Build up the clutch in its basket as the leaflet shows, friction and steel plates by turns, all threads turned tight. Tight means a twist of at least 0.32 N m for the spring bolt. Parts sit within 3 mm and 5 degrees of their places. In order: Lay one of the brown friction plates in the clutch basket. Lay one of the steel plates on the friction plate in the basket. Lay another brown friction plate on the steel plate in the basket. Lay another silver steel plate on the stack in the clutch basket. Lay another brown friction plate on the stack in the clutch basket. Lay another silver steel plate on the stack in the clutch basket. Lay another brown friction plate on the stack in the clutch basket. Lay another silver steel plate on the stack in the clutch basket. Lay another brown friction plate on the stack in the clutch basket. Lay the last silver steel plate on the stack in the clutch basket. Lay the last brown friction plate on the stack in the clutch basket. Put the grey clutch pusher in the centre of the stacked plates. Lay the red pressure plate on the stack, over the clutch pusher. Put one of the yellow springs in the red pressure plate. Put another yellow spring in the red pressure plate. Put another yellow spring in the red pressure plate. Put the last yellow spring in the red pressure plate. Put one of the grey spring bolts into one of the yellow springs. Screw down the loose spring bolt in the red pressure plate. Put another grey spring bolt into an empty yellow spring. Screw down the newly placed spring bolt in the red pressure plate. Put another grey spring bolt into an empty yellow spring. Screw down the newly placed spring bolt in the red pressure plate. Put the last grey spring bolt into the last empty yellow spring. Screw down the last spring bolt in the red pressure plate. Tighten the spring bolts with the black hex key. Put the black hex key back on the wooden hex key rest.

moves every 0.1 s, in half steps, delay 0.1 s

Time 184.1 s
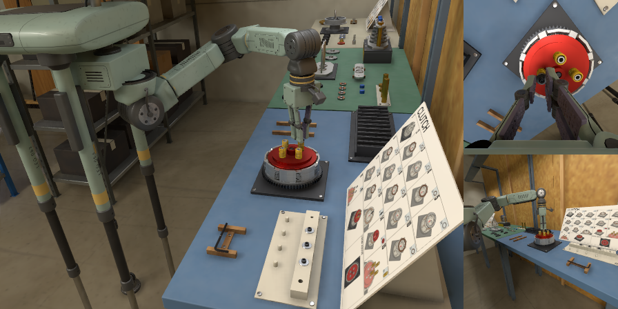C529 R540612487500600500423500436015e493561563

R498500501500380500500e503508501
R498500501500376500500e498498501
R497500499500380500500e503506501
R498500501500380500500
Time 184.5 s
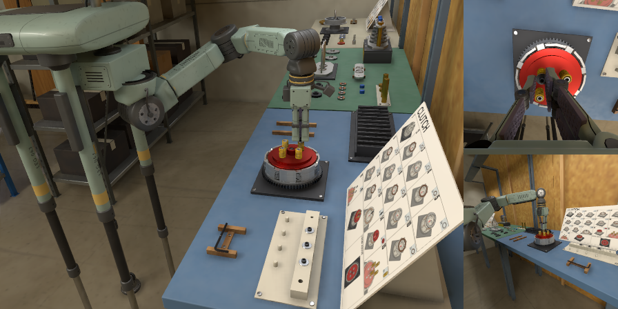C529 R540612487500600500501500400015e493562563

R499500498500378500500e500500500
R499500498500380500500e500500500
R499500498500378500500e504508500
R500502500500378500500e500500500
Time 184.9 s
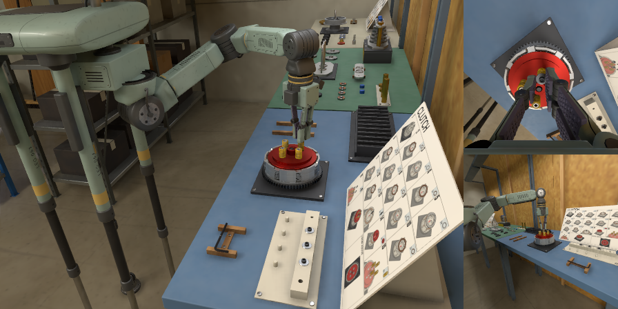C529 R540612486500600500577500437015e493562563

R499502498500376500500
R499502498500388500500
R499500498500430500500
hold
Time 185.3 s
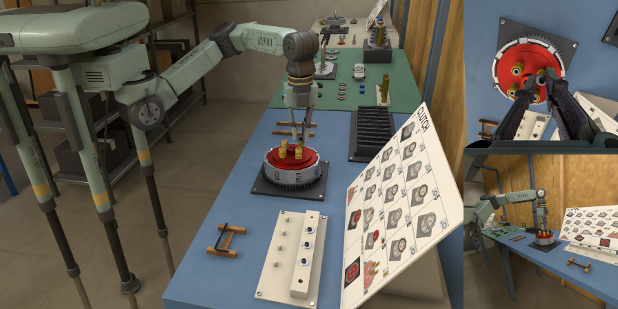C529 R539612486500600500599499515015e491557562

hold
hold
R500498500500548500491
R501500502500598500500
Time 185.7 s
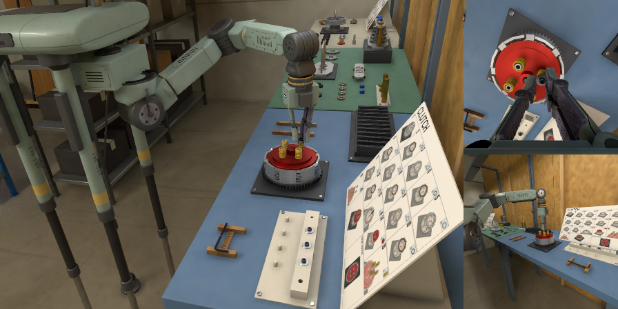C529 R539612486500600500599500517015e491558562

R501500502500622500500e520548507
R501500502500620500500
R501502502500620500500
R501502502500620500500
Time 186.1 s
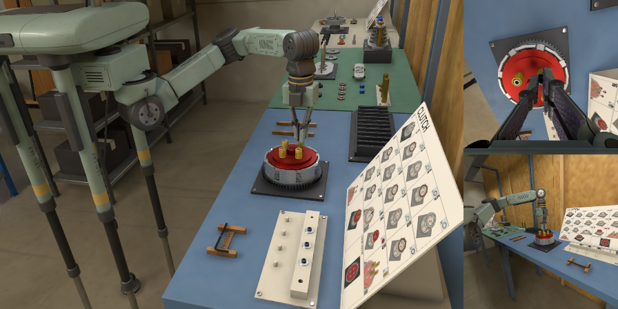C529 R540612487500600500576500435006e495567563

R501502502500618500500
R501502502500620500500e506516499
R503502501500622500500e502504499
R502502499500620500500
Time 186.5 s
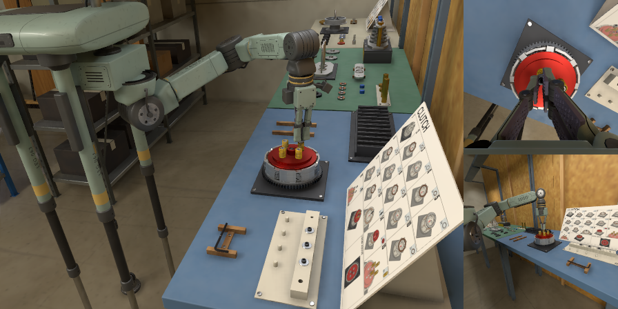C529 R540612487500600500499500400005e496571563

R502502499500620500500e501496497
R502502499500622500500
R502502499502622499500e501498497
R502502499500622500500e499494498
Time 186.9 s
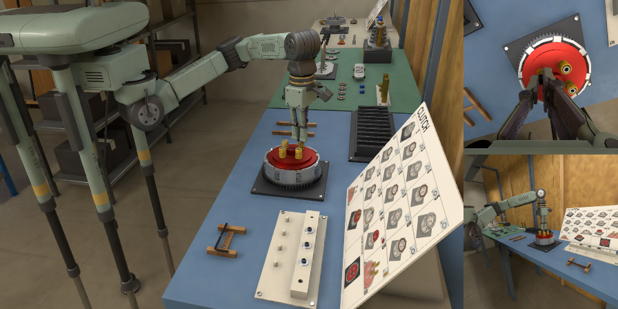C529 R540612487500600500422500438005e497571563

R501502497500620500500
R501500497500620500500e500498500
R501500497500620500500e498498501
R499502498500622500500e500502500
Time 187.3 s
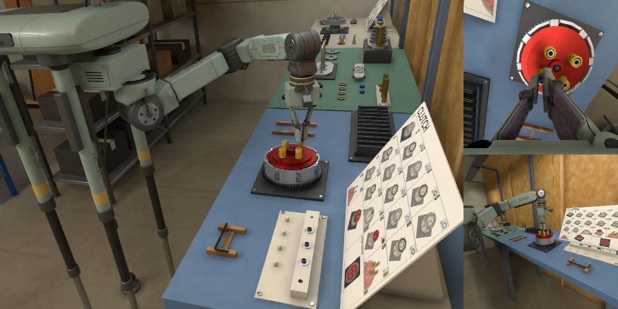C529 R540612486500600500402500521005e497571563

R499502498500620500500e498498501
R499502498500622500500
R499502498500622500500e498496501
R499500498500622500500e498496501
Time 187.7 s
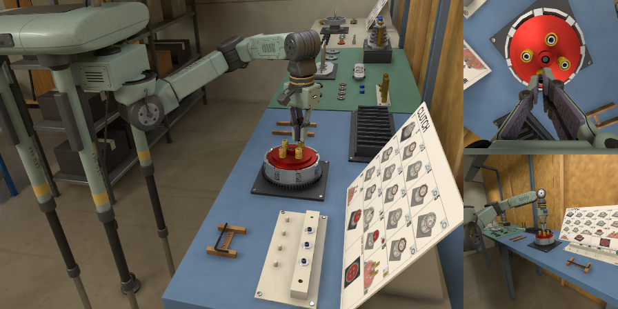C529 R540612486500600500454500589005e497571563

R497500499500620500500e501506502
R497500499500620500500e498498501
R498502501500622500500
R498500501500602500509
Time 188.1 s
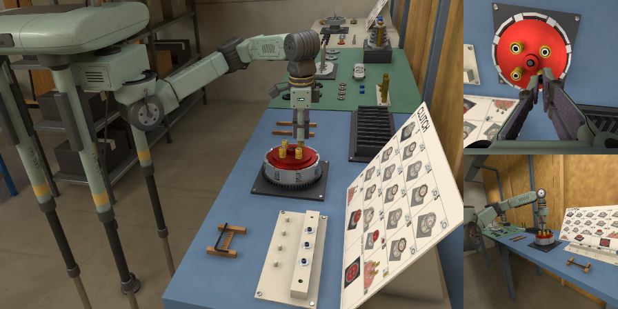C529 R540612486500600500540500592005e497571563

R500500500500522500500
R500498500500434500500e491476501
R500498500500388500500
R502498499500378500500
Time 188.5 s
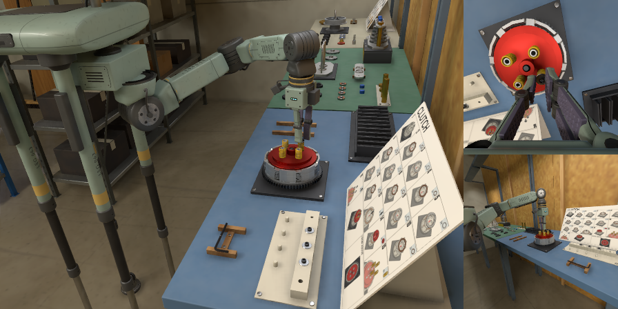C529 R540612486500600500538500593015e496569563

R503500501500378500500
R503500501500378500500
R503500501500378500500
R503498501500376500500e496488500
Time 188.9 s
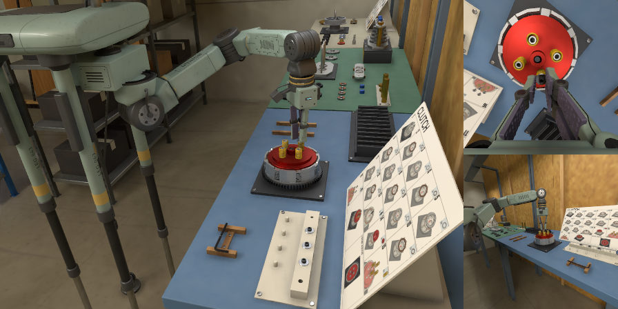C529 R540612486500600500453500588015e493562562

R501498502499376498500e500504504
R501500502499378498500e500508504
R499502503498380501500
R499500503498380501500e499500503
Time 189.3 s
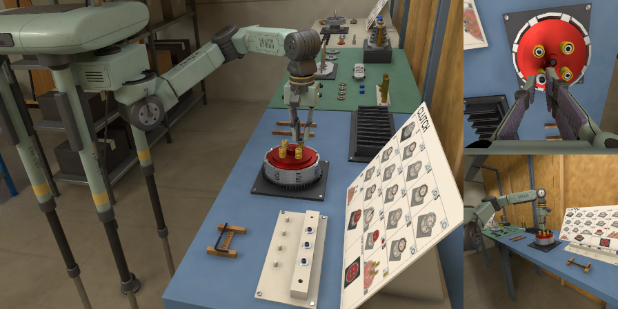C529 R540612486500600500402500518015e493562562

R499498503500380500500e499500503
R500500500500380500500e503506501
R498502501500380500500
R498500501500380500500e500502500
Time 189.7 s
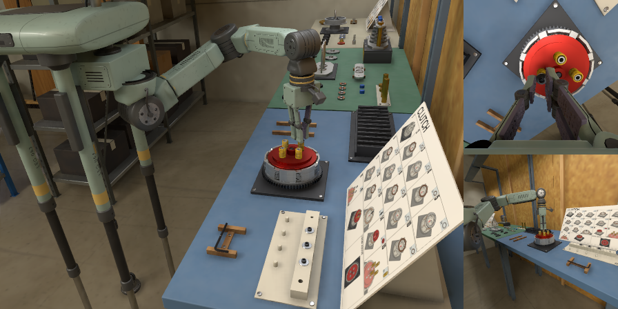C529 R540612487500600500430500428015e492561563

R498500501500378500500e498498501
R500500500500380500500e504508500
R498500501500378500500e500498500
R497500499500378500500e503506501
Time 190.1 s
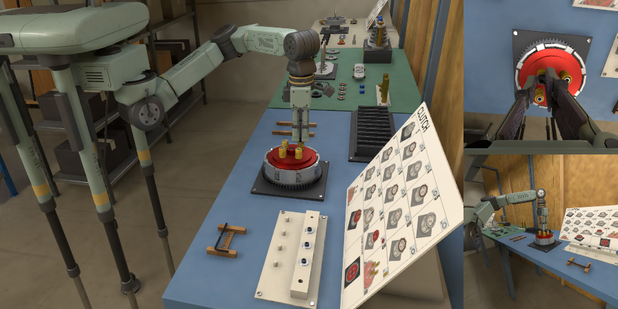C529 R540612487500600500501500400015e493562563

R497500499500378500500e499498498
R499500498500378500500e503506498
R499500498500380500500
R499502498498380501500e500498500
